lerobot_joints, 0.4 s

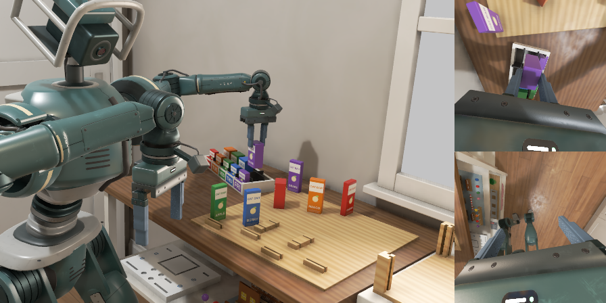R joints 111 54 -91 121 -71 98 -112, 364 -202 244, 0 0 -100, 0 -100 0, 110. L joints 88 109 -81 90 -89 97 -61, 241 645 166, 0 0 -100, -66 -75 0, 33. Torso joints 397. Base. Camera 798 -959 647, -36 88 -29, 92 39 4
{"right_j1.pos": 111.5, "right_j2.pos": 54.2, "right_j3.pos": -90.9, "right_j4.pos": 120.6, "right_j5.pos": -70.6, "right_j6.pos": 97.7, "right_j7.pos": -112.4, "right_grip.pos": 100, "left_j1.pos": 88.1, "left_j2.pos": 109.1, "left_j3.pos": -81.3, "left_j4.pos": 89.7, "left_j5.pos": -89.3, "left_j6.pos": 97.1, "left_j7.pos": -60.9, "left_grip.pos": 30, "t1.pos": 397.3, "forward.pos": 0.0, "left.pos": 0.0, "turn_left.pos": 0.0}

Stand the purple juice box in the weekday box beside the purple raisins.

{"right_j1.pos": 111.5, "right_j2.pos": 54.3, "right_j3.pos": -90.9, "right_j4.pos": 120.6, "right_j5.pos": -70.7, "right_j6.pos": 97.7, "right_j7.pos": -112.4, "right_grip.pos": 100, "left_j1.pos": 87.0, "left_j2.pos": 109.7, "left_j3.pos": -84.0, "left_j4.pos": 89.5, "left_j5.pos": -89.1, "left_j6.pos": 93.4, "left_j7.pos": -61.9, "left_grip.pos": 29, "t1.pos": 397.4, "forward.pos": -0.1, "left.pos": 0.1, "turn_left.pos": 0.0}
